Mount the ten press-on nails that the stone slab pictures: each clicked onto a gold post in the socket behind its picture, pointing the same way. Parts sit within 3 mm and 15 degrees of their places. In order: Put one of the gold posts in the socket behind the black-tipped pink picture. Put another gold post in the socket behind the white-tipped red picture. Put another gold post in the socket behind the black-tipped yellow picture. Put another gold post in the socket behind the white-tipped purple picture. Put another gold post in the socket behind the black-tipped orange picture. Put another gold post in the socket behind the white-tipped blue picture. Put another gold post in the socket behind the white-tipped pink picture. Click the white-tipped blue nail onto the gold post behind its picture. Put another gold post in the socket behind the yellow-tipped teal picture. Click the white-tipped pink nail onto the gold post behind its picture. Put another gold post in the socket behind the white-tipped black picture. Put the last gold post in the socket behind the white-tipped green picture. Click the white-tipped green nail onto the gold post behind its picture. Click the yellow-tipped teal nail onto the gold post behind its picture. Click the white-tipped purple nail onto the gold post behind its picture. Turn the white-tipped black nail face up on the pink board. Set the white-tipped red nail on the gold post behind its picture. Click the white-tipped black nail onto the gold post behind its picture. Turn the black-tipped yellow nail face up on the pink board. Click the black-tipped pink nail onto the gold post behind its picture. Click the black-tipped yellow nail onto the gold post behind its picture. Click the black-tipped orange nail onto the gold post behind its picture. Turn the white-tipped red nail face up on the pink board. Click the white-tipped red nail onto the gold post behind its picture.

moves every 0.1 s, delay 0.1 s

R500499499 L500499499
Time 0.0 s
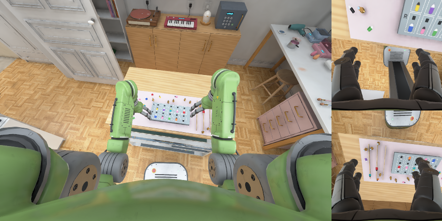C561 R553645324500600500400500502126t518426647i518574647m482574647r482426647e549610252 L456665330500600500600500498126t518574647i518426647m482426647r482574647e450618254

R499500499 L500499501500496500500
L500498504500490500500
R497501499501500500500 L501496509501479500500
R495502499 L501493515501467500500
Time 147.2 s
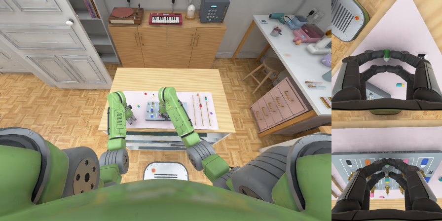C561 R501680339499600507400499501000t518495646i518508646m482512647r482488647e536631267 L436691336502600502431500572008t519512631i518488631m482494630r482506630e447631259

R502495508484498504500i500496499
R502496509484498504500
R502497508484498504500
R501498507485498504500i500496498
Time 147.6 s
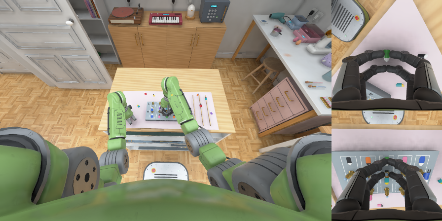C561 R501678343493598483400493499000t518495646i518508647m482512647r482488647e533622283 L436691336502600502431500572008t519512631i518488631m482494630r482506630e447631259

R502499506487499503500
R501498504493499502500
hold
hold
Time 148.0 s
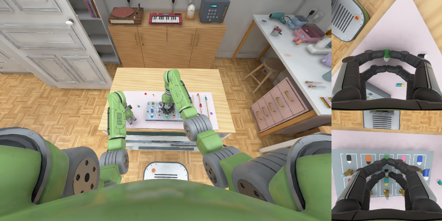C561 R501678344490594468401489499000t518495646i518508646m482512647r482488647e532617291 L436691336502600502431500572008t519512631i518488631m482494630r482506630e447631258

R501499498500500500500
hold
hold
R501500499493499502500
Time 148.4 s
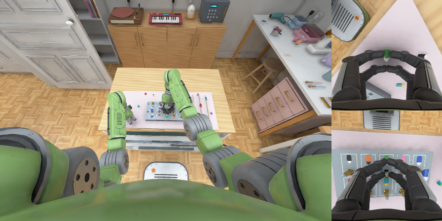C561 R501678345490594468401489499000t518495646i518508646m482512647r482488647e532617291 L436691336502600502431500572008t519512631i518488631m482494630r482506630e447631259

R502500498486499504500
R502501499488499504500
R502503499
R502502497 Li501509495
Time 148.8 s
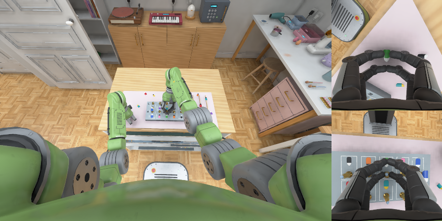C561 R502678344487588455401485499000t518495646i518508646m482512647r482488647e532612298 L436691336502600502431500572008t519512631i518488631m482494630r482506630e447631258

R503501494
R503500495498500499500
R502500497496501498500
R500499501495501495500
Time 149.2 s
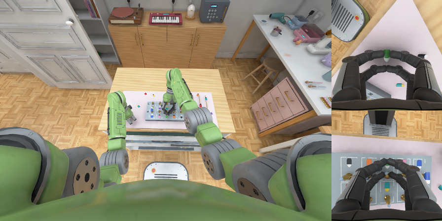C561 R502679343487587453401486500000t518495646i518508646m482512647r482488647e532612300 L436691336502600502431500572008t519512631i518488631m482494630r482506630e447631259

R498500502495501492500i500497499
R497500502496501490500e487480518
R497500501497501491500
R498499500498501494500
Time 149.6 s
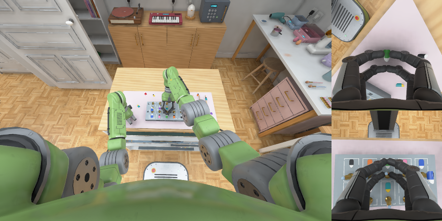C561 R502679343496585447400497502000t518495646i518508646m482512647r482488647e527605306 L436691336502600502431500572008t519512631i518488631m482494630r482506630e447631258

hold
hold
hold
hold
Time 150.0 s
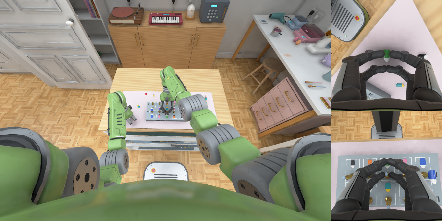C561 R501679344499584446400500503000t518495646i518508646m482512647r482488647e526604307 L436691336502600502431500572008t519512631i518488631m482494630r482506630e447631258

hold
hold
R502499498
hold
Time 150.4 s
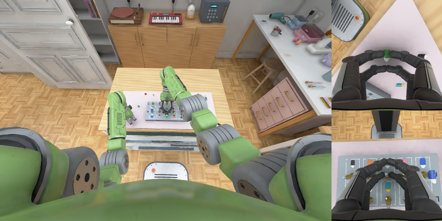C561 R501679344499584446400500503000t518495646i518508646m482512647r482488647e526604307 L436691336502600502431500572008t519512631i518488631m482494630r482506630e447631258

hold
hold
R501499499
R500499500
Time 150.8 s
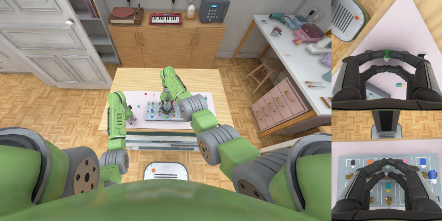C561 R501679344499584446400500503000t518495646i518508646m482512647r482488647e526604307 L436691336502600502431500572008t519512631i518488631m482494630r482506630e447631258

hold
R500500500
R501501500
R501501500
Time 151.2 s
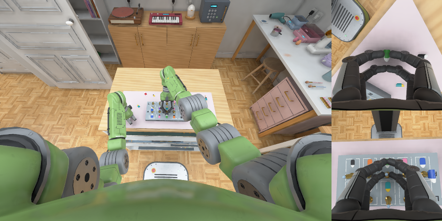C561 R501679344499584446400500503000t518495646i518508646m482512647r482488647e526604308 L436691336502600502431500572008t519512631i518488631m482494630r482506630e447631258

R501501499
R501502498
hold
R501500499i500496498
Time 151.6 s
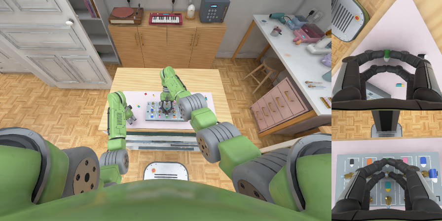C561 R501680344499584446400500503000t518495646i518508646m482512647r482488647e526604308 L436691336502600502431500572008t519512631i518488631m482494630r482506630e447631258

hold
hold
R501500499
R501501498i500497499m500493498
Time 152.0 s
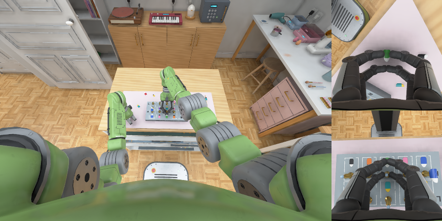C561 R501681345499584446400500503000t518495646i518508646m482512647r482488647e526604308 L436691336502600502431500572008t519512631i518488631m482494630r482506630e447631258

R501501498t500498499i500500499m500496498r500504498
Rt500492500i500506500m500501499r500498499
Rt500488501i500510501m500505500r500494500
Rt500490501m500505500r500494500
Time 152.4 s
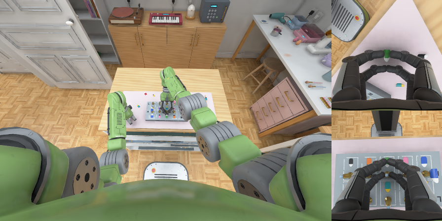C561 R501681345499584446400500503004t518490646i518510646m482513646r482487646e526604308 L436691336502600502431500572008t519512631i518488631m482494630r482506630e447631258

Rt500494500
Rt500498500i500502500r500498500
hold
hold
hold
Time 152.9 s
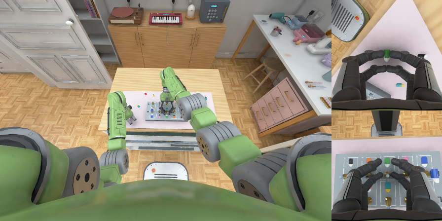C561 R501681344499584446400500503019t518482647i518517647m482518647r482482646e526604308 L436691336502600502431500572008t519512631i518488631m482494630r482506630e447631258

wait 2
R501497499 L502497499
R501491499 L509487501500498500500
R501484498 L519476504500494500500
R503478497 L538468508500487500500
R506476497501499501500 L555467512499482500500
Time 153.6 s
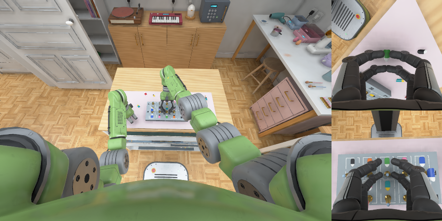C561 R501677344499584446400500503019t518482647i518517647m482518647r482482646e526603307 L441685337502600502427500568008t519512631i518488631m482494630r482506630e449629260

R519483498503498502500 L567477515499478500500
R535493498506497503500 L572491517499477500500
R553499497509496504500 L574499517499476500500
R565499497511495505500 L573499517499476500500
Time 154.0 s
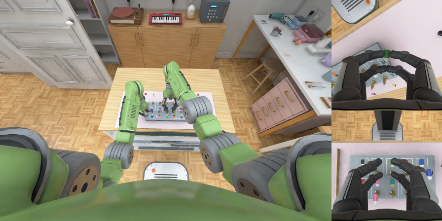C561 R508672345498587451400498500019t518482647i518517647m482518647r482482646e531603302 L464678343500600501412500547008t519512631i518488631m482494630r482506630e453628267

R571499497512494505500 L571499515500476499500t500495497i501509495
R572498497513493504500 L566499514500478499500
R571499497513493504500 L551500511500483499500
R571499498513493503500 L534500508500489499500
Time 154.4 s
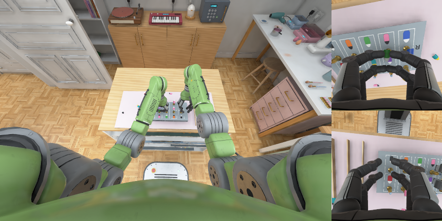C561 R538671344494595468401490490019t518482647i518517647m482518647r482482646e547609285 L495678350499600500401499512008t519512631i518488630m482494630r482506630e466625281

R570499498513493503500 L515500503500494499500
R570501498514493503500 L504499501
R567514498513493502500
R562527498512494501500e520513489 L499500499
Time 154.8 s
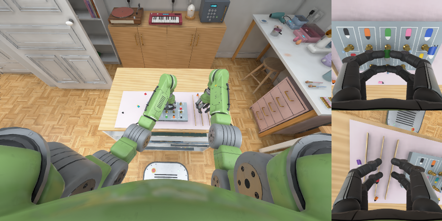C561 R567672344490599486403487479019t518482647i518517647m482518647r482482646e557613276 L501678352500600499400500505008t519512631i518488630m482494630r482506630e468625283

R547527498509496501500e515512493 Lt500494496i501508496e500499501
R530519499507497501500e510508496 Li501508496
R514509500e505506498 Li501508496e500498501
Re501501500 Li501508496
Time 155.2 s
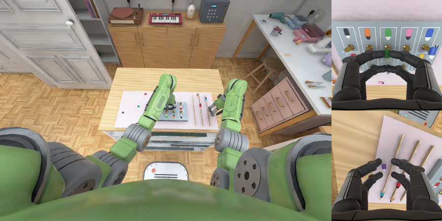C561 R584682343488599496405488472019t518482647i518517647m482518647r482482646e561617274 L501678352500600499400500505008t519512631i518488630m482494630r482506630e467624283

R499499500 Li501508496
Li501508496
Li501508496
Li501508496
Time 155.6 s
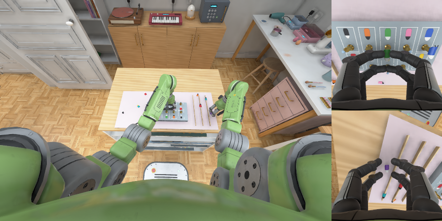C561 R585683344489599497405489472019t518482647i518517647m482518647r482482646e562617274 L501678352500600500400500505008t519512631i518488630m482494630r482506630e468624283

Li501508496
Li501508496
Li501508496
Li501508496
Li501508496
Li501508496
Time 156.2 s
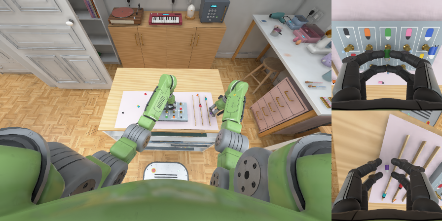C561 R585683344489599497405489472019t518482647i518517647m482518647r482482646e562617274 L501678352500600500400500505008t519512631i518488630m482494630r482506630e468624283

R498499499 L498500499i501508496
R497499499 Li501508496
Li502508496
Li502508496
Li502508496
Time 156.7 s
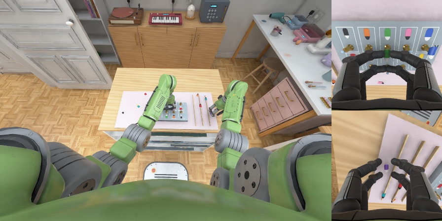C561 R584683344489599497405489472019t518482647i518517647m482518647r482482646e561617274 L501678352500600500400500505008t519512631i518488630m482494630r482506630e468624282

Li502508496
R499501499t500506500i500495500m500495500r500505500 Li502508496
R499503499 L498501499i502508496
R499505499t500506500i500495500m500495500r500505500 L497503499i502508496
R499506499t500506500i500494500m500495500r500505500 L498505499i502508496
R499506500t500506500i500495500m500495500r500505500 L499506499i502508496
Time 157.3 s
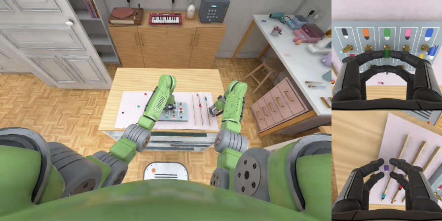C561 R584684344489599497405489472009t518488647i518513647m482514647r482487647e561618274 L500679352500600500400500505008t519512631i518488630m482494630r482506630e467624282

R499506500t500506500i500494500m500495500r500505500 L499507499i502508497
R498506499t500504500i500494500m500495500r500505500 L499508499i502507497
R499507499m500495500r500505500 Li502506497
R499507500t500505498i500494497m500496498r500504498 Lt500496499i502504499m500505498r500496498
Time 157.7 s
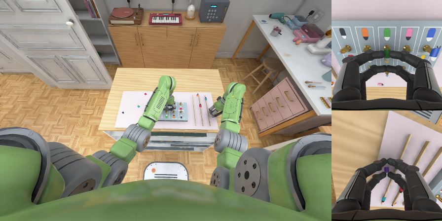C561 R584687344489599497405489472000t518494648i518508648m482508647r482492647e561619275 L501681352500600500400500505007t519512630i518488629m482494630r482506630e468625283

R499508500i500493497m500495498r500505498 Li502504500
R499506500 Li502504500
Rt500506498i500493497m500495498r500505498 Li502504500
Rm500494498 Li502504500
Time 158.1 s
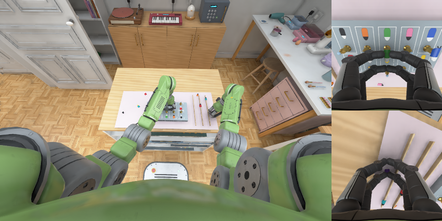C561 R584689345489599497405489472000t518495647i518507647m482507646r482494646e562620275 L501681353500600500400500505008t519512630i518488629m482494630r482506630e468625283

Li502504500
R500502499499496500500 Li502504499
R501502499499489500500t500505497i500493497 Li502504499
R503502500500480499500i500494497 Li502504500
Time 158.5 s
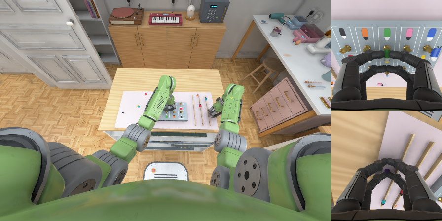C561 R584689345489599497406489468000t518495647i518507647m482507646r482494646e562619276 L501681353500600500400500505008t519512630i518488629m482494630r482506630e468625284

R505502501500471499500t500504498 Li502504500
R506502501500465500500t500504498 Li502504500
R507502501499463500500 Li502505500
R506502502499463499500 Li502505500
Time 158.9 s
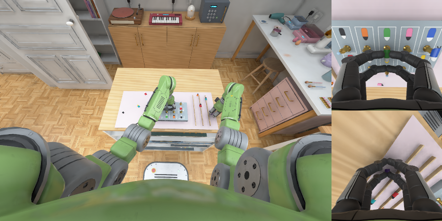C561 R586689345491599494426489433000t518495647i518507647m482507647r482494646e563617279 L501681353500600500400500505008t519511630i518488629m482494630r482506630e468625283

R505502503500462499500t500503498i500495498 Li502505500
R503502502500466499500 Li502504499
R502502502500473499500 Li502504499
R500502501499483500500 Li502504499
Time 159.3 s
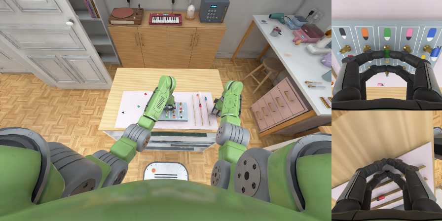C561 R589689347496599490466490407000t518495647i518507647m482507647r482494646e563615282 L501681353500600500400500505008t519512630i518488630m482494630r482506630e468625283

R500502500499492500500 Li502504499
R500500499 Li502504500
R499495498 Li502505500
R499487499t500501499i500497498m500495498r500504499 Li502505500
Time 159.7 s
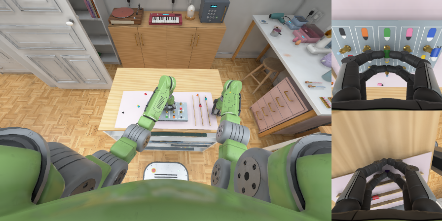C561 R589689347497599489476489404000t518495646i518507647m482507647r482494646e564614283 L501681352500600500400500505008t519511629i518488629m482494630r482506630e468625283

R499479500t500495499i500504499m500502499r500498499 Li502505499
R499481499t500488500i500511500m500509500r500491500 Li502504499
R499490499t500487500i500513500m500511500r500489500 Li502504499
R500497499500500500500i500509501 Li502504499
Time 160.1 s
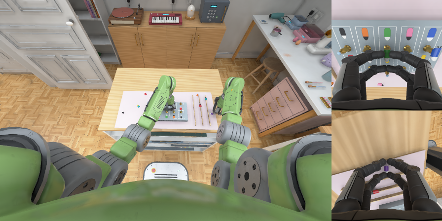C561 R589683347497599489476489403010t518487646i518513646m482511646r482490646e563612282 L501681352500600500400500505008t519511630i518488629m482494630r482506630e468625283

R500499500t500496500 Li502505500
Li502505500
Rt500501500 Li502505500
Ri500499500 Li502504499
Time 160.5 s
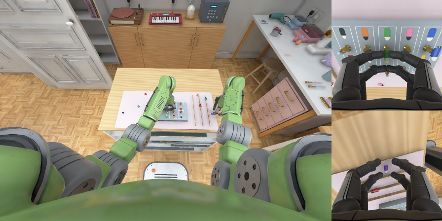C561 R589683347497599489476489403021t518482646i518518647m482518647r482482646e563612282 L501681352500600500400500505008t519511630i518488629m482494630r482506630e468625283

Li502504499
Li502504499
Rt500501500i500499500 L498505498i502504499
L498507498499500500500i502505500
L498509498498500501500i502505499
L498511498498500501500i502505499
L498511498i502505499
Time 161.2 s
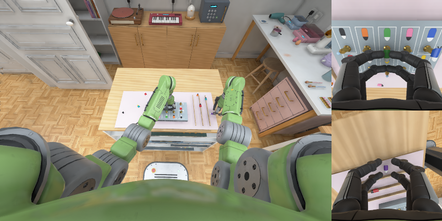C561 R589683347497599490476489403019t518482646i518518647m482518647r482482646e563612282 L501681353500600498400500505008t519511629i518488629m482494630r482506630e468624285

Li502504500
Li502505500
Li502505500
Li502505500
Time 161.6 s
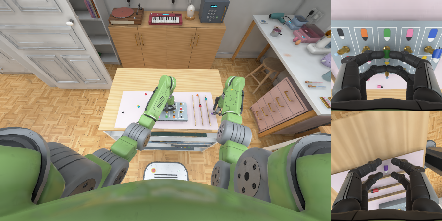C561 R589683347497599489476489403019t518482646i518518647m482518647r482482646e563612282 L500682353500600497400500505008t519511629i518488629m482494630r482506630e468625285

R499494500500501500500 L498505498i502505500
R499485500500503500500 L499502498501500500500i502505500
R499482500500507499500 L499499498i502505500
R499488499500512498500 L499498498i502505499
R499495498500518498500 L499498498t500499499i501502499m500502499r500498499
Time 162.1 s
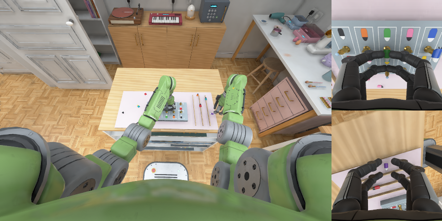C561 R589677347497599490470489405019t518482646i518518647m482518647r482482646e563610280 L500682352500600498400500505007t519511630i518488630m482494630r482506630e468625283

R500497498500523497500 Lt500500499i500500499m500501500r500499500
R499497498500528497500e500501499 Lt500501499i500499499m500499500r500501500
R499496499500533496500 Lt500502500i500498500m500498500r500502500
R499496499501536496500 L499499499t500503500i500497500m500498500
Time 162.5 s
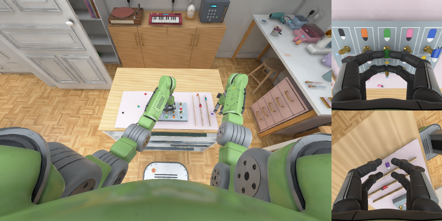C561 R589677346498600491439491421019t518482646i518518647m482518647r482482646e562611279 L500682351500600498400500505008t519512630i518488629m482493631r482507631e468625283

R499497498501537496500 Lt500503500i500496500m500497500r500503500
R499496498501538496500 L499498499t500507500i500490500m500489500r500511500
R499496499501538496500 L499497499t500505501i500493501
R499496499501538497500 L499494499i500497501
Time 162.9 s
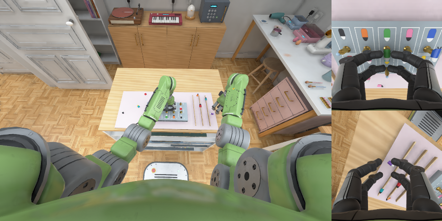C561 R589675346499600493407497463019t518482646i518518647m482518647r482482646e562614278 L500681352500600498400500505020t519518630i518481630m482487631r482513631e468625283

R499496499501538497500 L499490499m500496500r500504500
R499496498501538497500 L496489500500498500500
R499496499501538497500 L489494501500496500500
R499496499501539498500 L475498505501490500500
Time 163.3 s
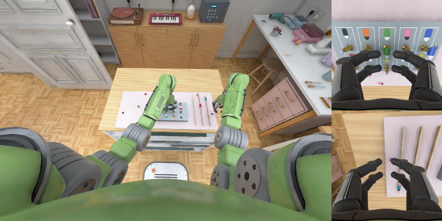C561 R589674346500600494401501516019t518482646i518518647m482518647r482482646e561617277 L500678352500600498400500503023t519520631i518480630m482481631r482519631e467624283

R499496499501539498500 L459500508501483501500
R499496498501538497500e499503499 L446500512501477501500
R498496499502538497500e499501498 L439500513501474501500
R499496499502538498500e499503499 L436499515502472501500e488500503
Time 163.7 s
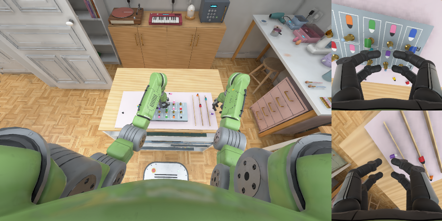C561 R589673346501600495420503560019t518482646i518518647m482518647r482482646e561619277 L485678355499600499402499482023t519519631i518480630m482481631r482519631e462625283

R499496498502538498500e501502500 L435500514502472501500e478502506
R500496498502538498500 L436507514502473501500
R499496498502538498500 L441518513502475501500
R500496499502536499500 L453523510501479501500
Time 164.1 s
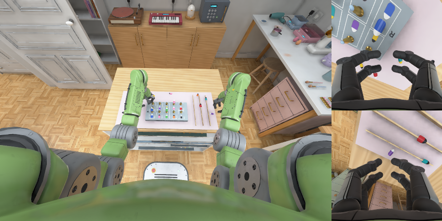C561 R589671346502600498469503595019t518482646i518518647m482518647r482482646e561620275 L457679362499600501418499442023t519519631i518480630m482481631r482519631e451626285

R499497499502532499500 L467520507501486501500
R500497499501526499500 L482512504501492500500
R500498498501521500500 L493505501
R500498499501515500500
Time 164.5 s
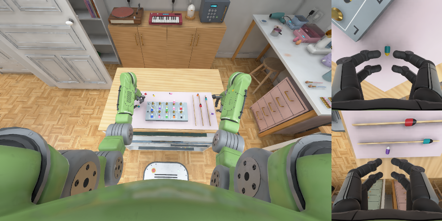C561 R589670346503600499511501599019t518482646i518518647m482518647r482482646e561622275 L445687365498600501430500428023t519519631i518480630m482481631r482519631e448627287

R500499499501510500500
R500499499500505500500
R500499499500502500500
L500500499
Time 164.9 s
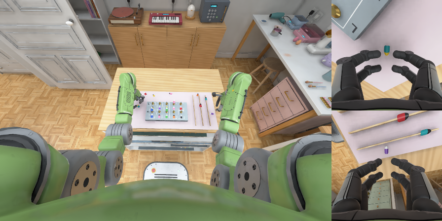C561 R589670346503600499523500597019t518482646i518518647m482518647r482482646e561622275 L445687365498600502430500428023t519519631i518480630m482481631r482519631e448627287

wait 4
L500499499
hold
hold
Rt500497501i500503501m500503501r500497501 L500499499
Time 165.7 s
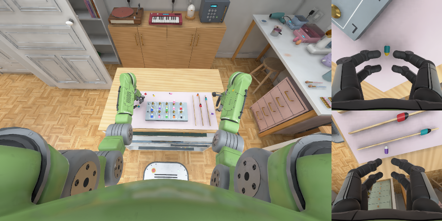C561 R589670346503600499524500597019t518482646i518518647m482518647r482482646e561622275 L445687365498600502430500428023t519519631i518480630m482481631r482519631e448627287

Rt500484505i500516504m500516504r500484504
Rt500467505i500536504m500536505r500464505
Rt500453500i500548500m500548500r500452500
Rt500463497i500541496m500541496r500459496
Rt500475495
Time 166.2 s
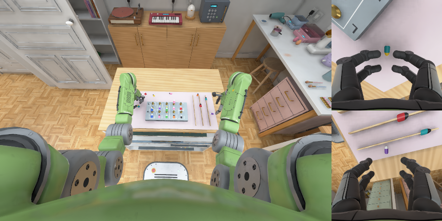C561 R589670346503600499524500597099t518442651i518557651m482557651r482443651e561622275 L445687365498600502430500428023t519519631i518480630m482481631r482519631e448627287

hold
hold
hold
hold
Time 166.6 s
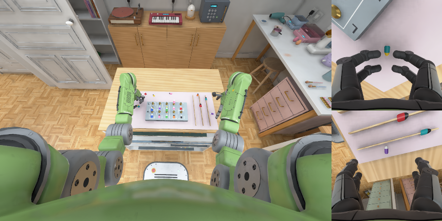C561 R589670346503600499524500597126t518426647i518573647m482573647r482427647e561622275 L445687365498600502430500428023t519519631i518480630m482481631r482519631e448627287

Rt500503500i500499500m500499500r500501500 L500511499500501500500
Rt500507501i500494502m500494502r500507502 L499521499
Rt500502500i500499500m500499500r500502500 L499521498500501500500
Rt500504499i500494499m500494499r500506499 L499512499501501500500
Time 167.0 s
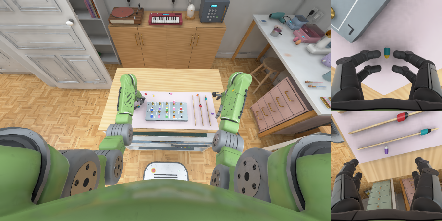C561 R589670346503600499524500597124t518430647i518570648m482571648r482430648e561622275 L445692365498600501430500429023t519519631i518480630m482481631r482519631e448628287

Ri500492499m500492499r500507499
Rt500506500i500491499m500491499r500504499 L499502499t500496500i500502500m500503500r500497500
Rt500509500i500497499m500497499r500504499 Lt500494500i500504500m500505500r500495500
Rt500503500i500496499m500496499r500504499 Lr500495500
